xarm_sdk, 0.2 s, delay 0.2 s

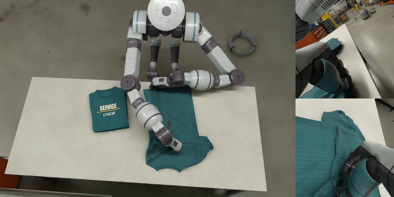R 937 83 849, -11 -27 -96, 37 88 -29, 42, tips 21 27 153, 30 89 155, 6 89 155. L 480 -59 835, 2 -26 -97, -7 96 -26, 0, tips 19 -49 154, 31 -63 155, 6 -63 154. Base. Camera 1399 15 2638, -41 -6 -91, -8 100 -3
right.set_servo_cartesian([936.9, 83.3, 848.8, -163.2, 0.0, 157.4])
right.set_gripper_position(300)
right.move_thumb(21.2, 27.0, 153.2)
right.move_index(30.0, 89.2, 155.1)
right.move_middle(5.8, 89.4, 154.6)
left.set_servo_cartesian([480.5, -58.6, 834.9, -164.9, 0.1, -175.7])
left.set_gripper_position(0)
left.move_thumb(19.5, -49.2, 153.8)
left.move_index(30.7, -62.7, 155.0)
left.move_middle(5.7, -63.1, 154.0)
base.move(0.0, 0.0, 0.0)

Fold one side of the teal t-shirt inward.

right.set_servo_cartesian([935.7, 55.2, 888.7, -172.9, 0.1, 159.7])
right.set_gripper_position(354)
right.move_thumb(21.3, 22.9, 153.2)
right.move_index(30.0, 93.0, 155.0)
right.move_middle(5.8, 92.7, 154.6)
left.set_servo_cartesian([480.2, -58.9, 835.0, -164.9, 0.1, -175.6])
left.move_thumb(25.2, -83.5, 138.6)
left.move_index(28.2, -40.1, 144.4)
left.move_middle(6.9, -54.0, 149.5)
